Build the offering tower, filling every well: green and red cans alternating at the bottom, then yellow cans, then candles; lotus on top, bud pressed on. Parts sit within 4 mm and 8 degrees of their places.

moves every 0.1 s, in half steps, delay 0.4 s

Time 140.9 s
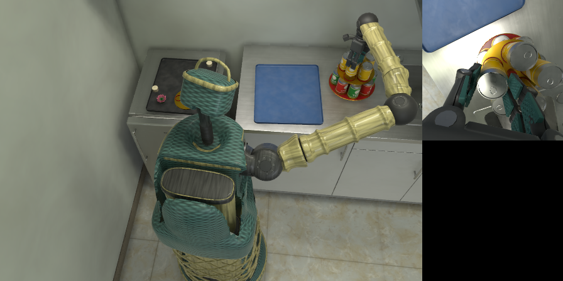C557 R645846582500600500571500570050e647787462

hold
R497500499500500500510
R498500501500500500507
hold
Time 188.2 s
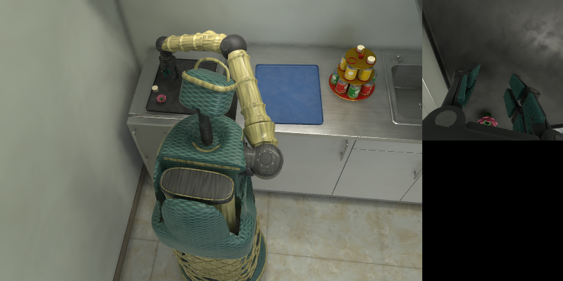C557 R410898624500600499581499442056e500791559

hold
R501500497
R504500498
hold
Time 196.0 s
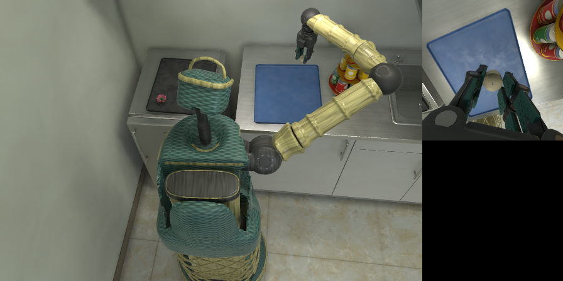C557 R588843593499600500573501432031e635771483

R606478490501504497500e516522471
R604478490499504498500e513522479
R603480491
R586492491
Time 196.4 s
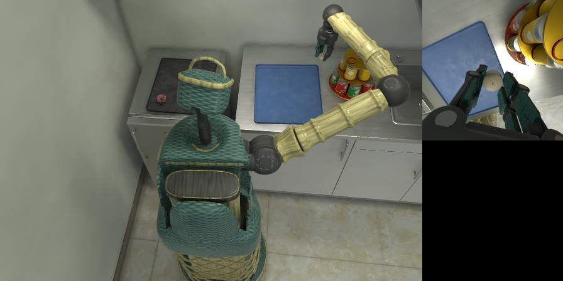C557 R611838591499600500571501430031e640777474

R567506493
R539522497
R515534499
R502526499
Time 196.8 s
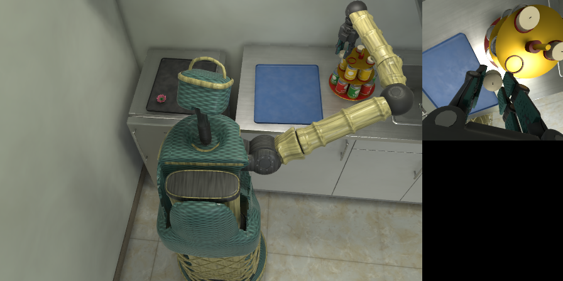C557 R634834589499600500569501428031e644782468

hold
hold
hold
hold
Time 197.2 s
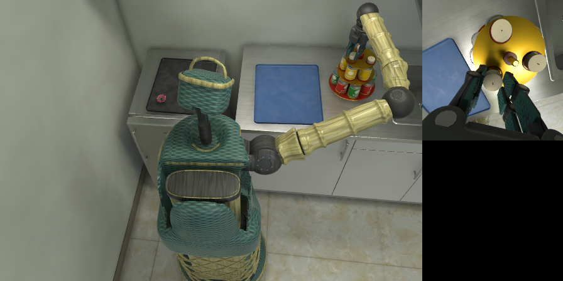C557 R644838588499600500569500428031e645785467

hold
R496498500
R496498500
R496498500
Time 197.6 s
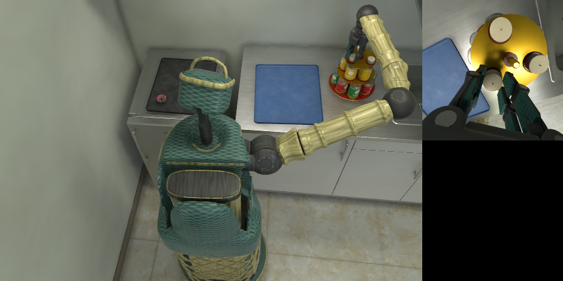C557 R644839587500600500569500428031e645785467

hold
hold
R502508499
R501514497
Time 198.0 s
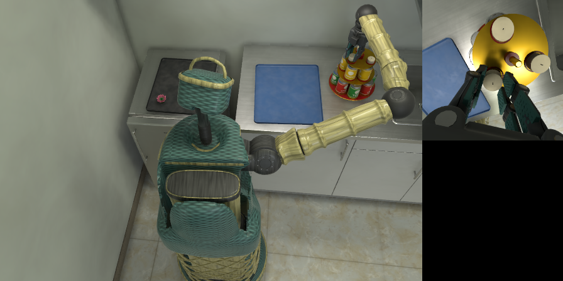C557 R643839588500600500569500428031e645785467

R499516498e505514497
R497510499
R497504499
R499504498500500500520
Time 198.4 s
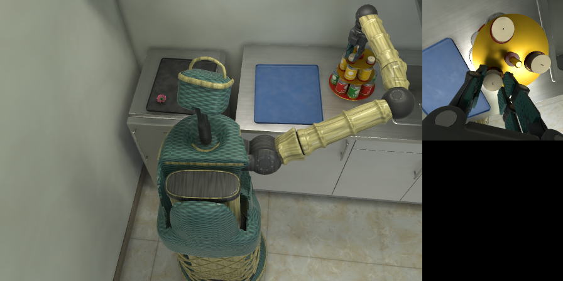C557 R643839588499600500569500428031e645785467

hold
hold
hold
R497492499
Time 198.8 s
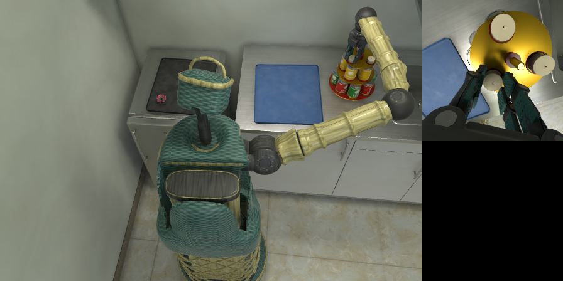C557 R643842588500600500569500428031e646787467

R494472501
R489452501
R470450500
R447462499
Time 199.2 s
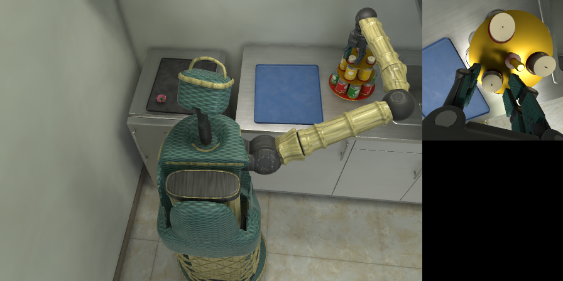C557 R644843587499600500569500428052e646787467

R420484500e494488506
R398502501e494490510
R389516502e492488514
R389520502e489484517
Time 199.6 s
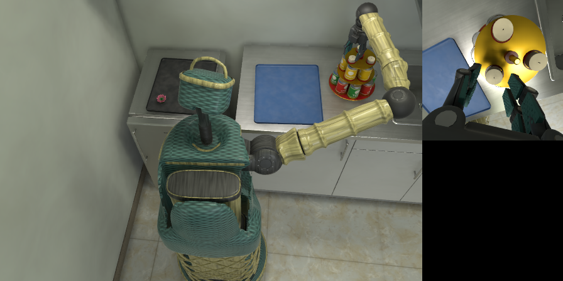C557 R642835588499600500569501428052e644783467

R391524501e489484522
R392524503e485480527
R394528502e482478530
R395526501501498502500e478476535
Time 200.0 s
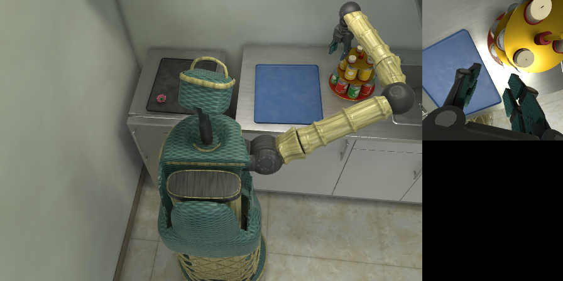C557 R622835588500600500569500428052e642779469

R392524503e474472540
R389522502e470470544
R387522503e467470548
R391524501499498503500e464470552
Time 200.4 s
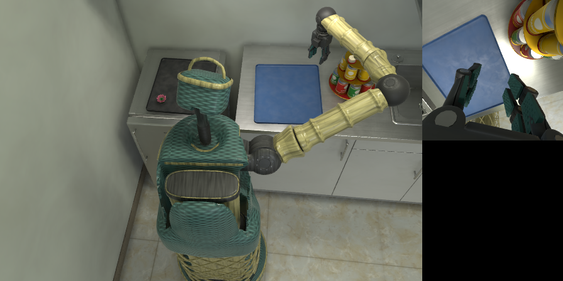C557 R598840588501600500569499428052e639774475

R392526503e459470554
R392524503501498502522e456470556
R389524502e452472558
R389522502e449472560
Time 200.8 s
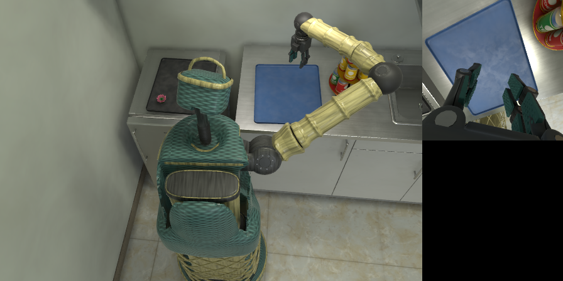C557 R575845589501600500570499428052e632767485

R390524503e443476563
R390524503e439478563
R391526501501498502500e436480563
R389522502e433480564
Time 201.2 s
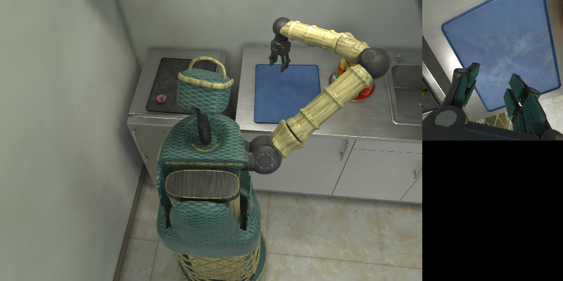C557 R552851589501600500571499429065e622760497

R390522503e428484565
R390524503e425488562
R392526503e422490561
R390524503501498502500e419492561
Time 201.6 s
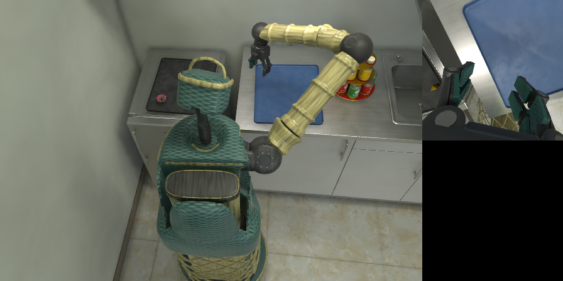C557 R528856589501600500571499430074e608754511

R390522503e415496558
R390524503e414500554
R390524503e411502554
R390524503501498502500e409506550
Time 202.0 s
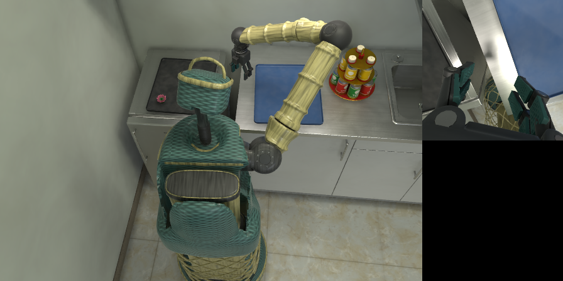C557 R505862590501600500571499430074e592751525

R389524502e407508547
R390524503e408512544
R390524503e408514539
R390526503501498502500e406518536
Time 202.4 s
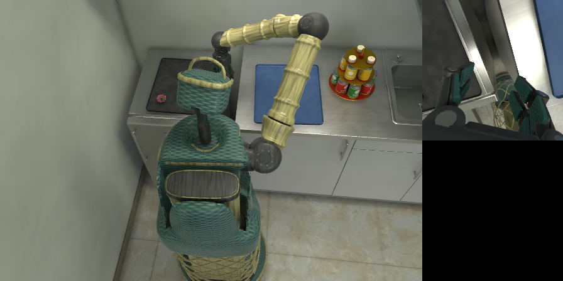C557 R485866590501600500572499431074e572750538

R390524503e405520534
R389524502e405522532
R392524503e405526527
R392524503501498502500e405528523
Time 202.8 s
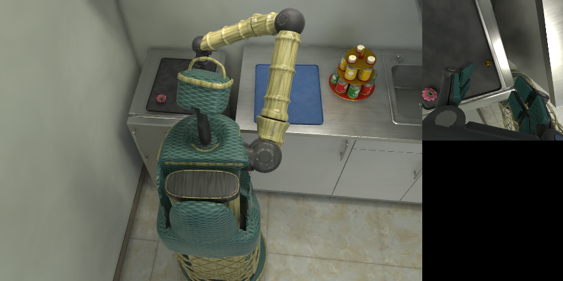C557 R458872591501600500573499431074e552752547

R390524503e405530518
R390526503e404534516
R389526502e405538514
R392526503e407540510
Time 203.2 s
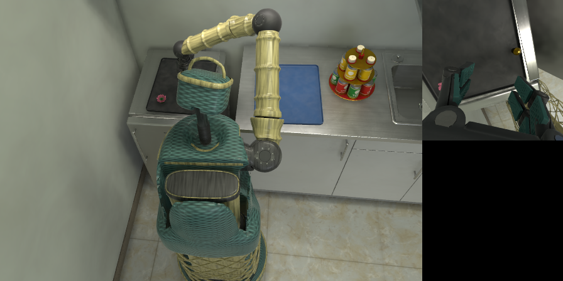C557 R435877591501600500573499432074e531757554

R408536503e418544509
R427546504e431544508
R456554504e455540509
R481552503e474532507
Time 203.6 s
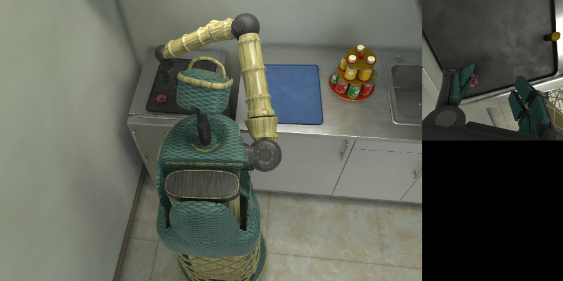C557 R414882592501600499574499432074e510765558

R496532502
hold
hold
hold
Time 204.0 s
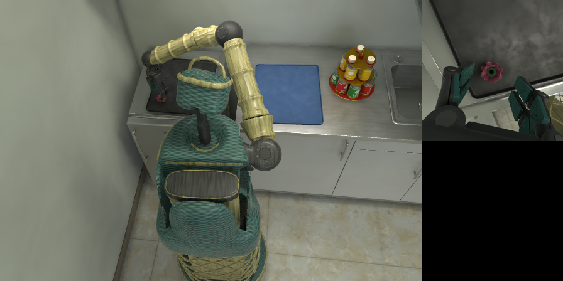C557 R396892592501600499574499432074e495774560

hold
hold
R502500499
R504502498
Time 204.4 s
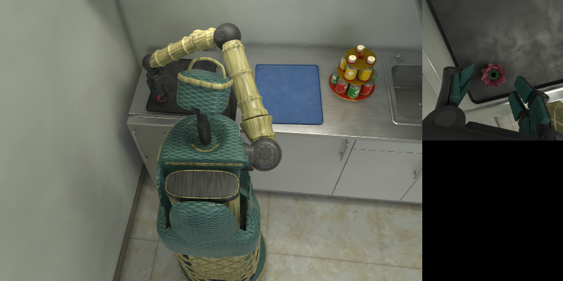C557 R395896592500600500574500432074e493776561

hold
hold
hold
R499516498
R501534497
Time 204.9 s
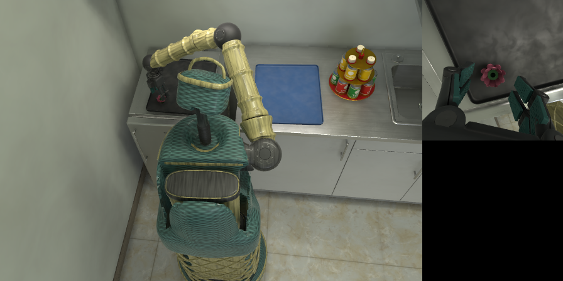C557 R396897592500600500574500432074e494776560

R501544497e491524509
R501542497e493524508
R499530498e494518506
R499518498500498500460
R500508500500500500460
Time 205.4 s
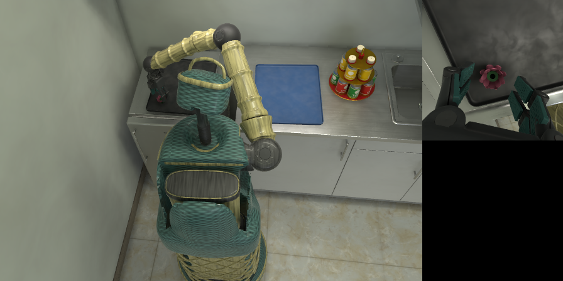C557 R396900592500600500574500432074e492778561

R503506501500500500460
R502502499500500500460
R500502500500500500490
R500502500500500500490
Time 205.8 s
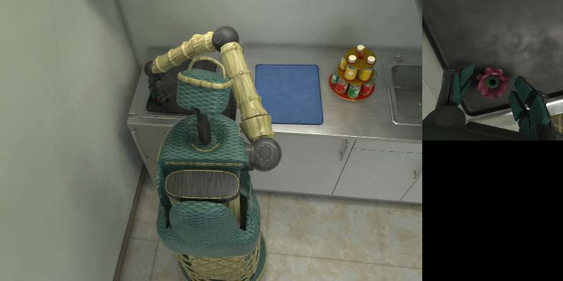C557 R395907591500600500574500433072e491782562

R500502500500500500490
hold
hold
hold
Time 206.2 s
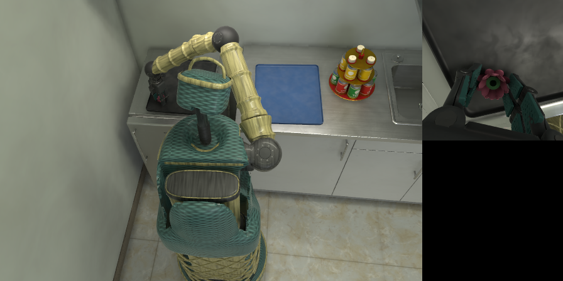C557 R396908591500600500574500433050e491782562

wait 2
R500478500
R504450500
R518424499e533454489
R536414499e551446488
R562418500500502500500e568442487
R582432500e582444487
R594446501497504499500e591450487
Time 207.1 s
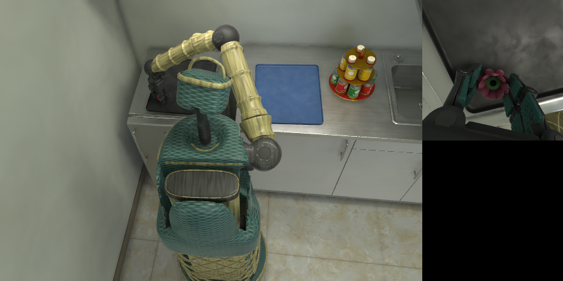C557 R396903592500600500574500433050e492779561

R600456500497506499500e593458486
R605464499499508498500e593460483
R607468500499510498500e591464479
R607468500499512498500e591466475
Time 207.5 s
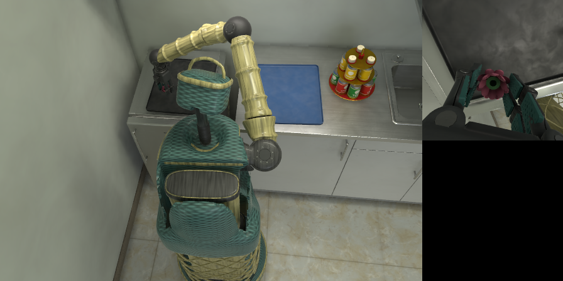C557 R408886592500600501573501432050e507766558

R607468500499512498500e591468470
R606468501499512498500e590470469
R608468502499512498500e591474466
R606470501497512499500e589476462
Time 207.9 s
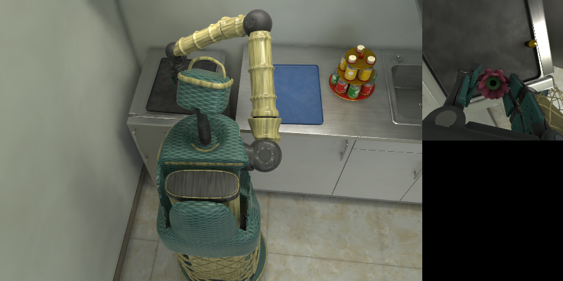C557 R430877592500600501569501428050e527757554

R606470501497512499500e589480458
R607470500499512498500e590482455
R607468500499510498500e589484454
R607468500499510498500e587488450
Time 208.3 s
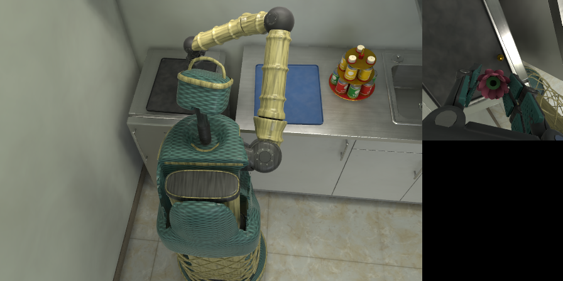C557 R453870592500600501563501422050e547750547

R606468501499512498500e583492447
R606470501499512498500e580494447
R607468503499512498500e579496445
R607468503500512500500e577500441
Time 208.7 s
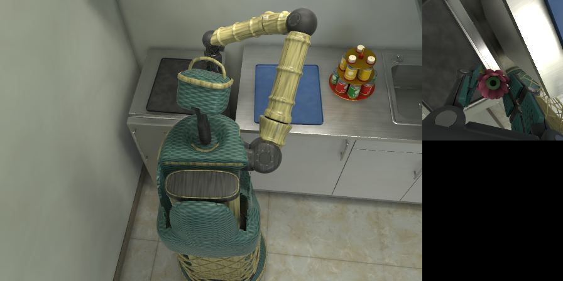C557 R476864592499600500556500417050e566746537

R607470500499512498500e572502440
R607470500499512498500e570504441
R606468501499512498500e567508440
R607468503501512497500e563510440
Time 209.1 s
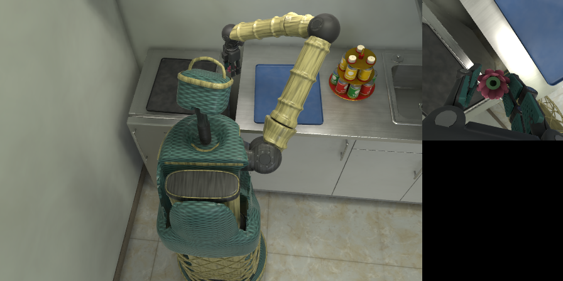C557 R499857592499600500549500413050e585745525

R608468502501512497500e558512440
R608468502499512498500e557514441
R606468501499512498500e553516443
R606468501499512498500e548518446
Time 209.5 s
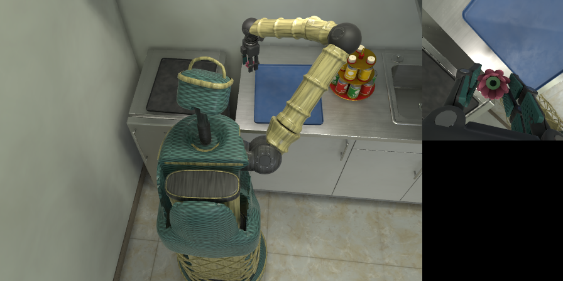C557 R522850592499600500541500409050e601747512

R607470500499512498500e544518448
R608470502499512498500e541520450
R607468503499512498500e536520453
R607468503499512498500e533520457
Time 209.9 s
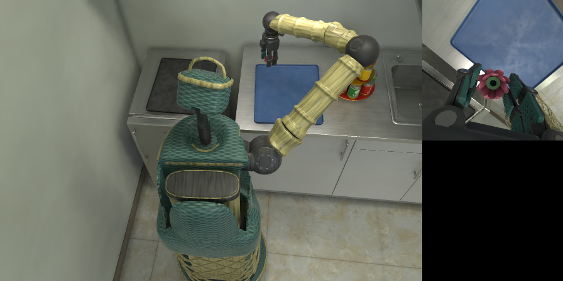C557 R542844592499600500534501406050e614750499

R606468501501512497500e531518460
R606468501501512497500e527518462
R608468502499512498500e523518467
R607468503499512498500e520518473
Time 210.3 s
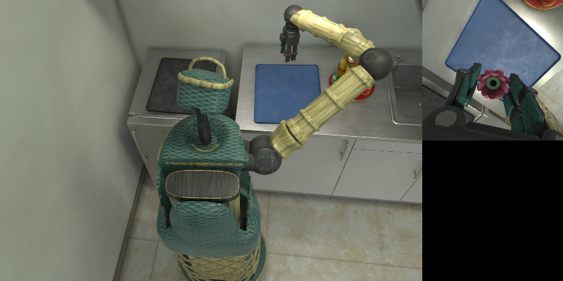C557 R568836593499600500524500403050e623755487

R607468503498512496500e517516477
R606468501498512496500e514514481
R607466500499512498500e513512482
R606468501501512497500e508508486
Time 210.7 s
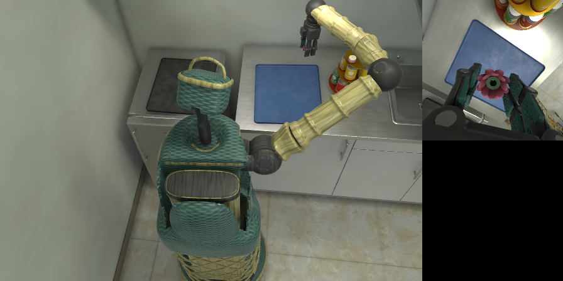C557 R591829593499600500516501401050e630760479

R607468503501512497500e507508492
R607468503499510498500e504506498
R606468501499508498500e502504504
R606468501500506496500e499502507
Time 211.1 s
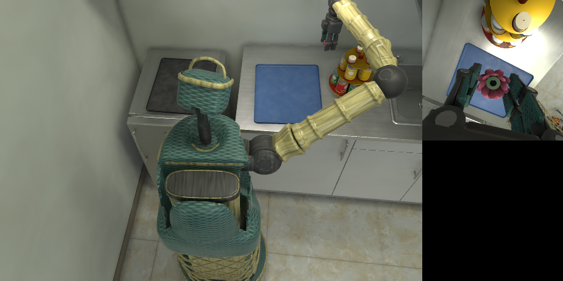C557 R614822593499600500507500400050e633763474

R603468500500506496500e498502513
R588480502e499504514
R567496502e501506513
R539518501e504510507
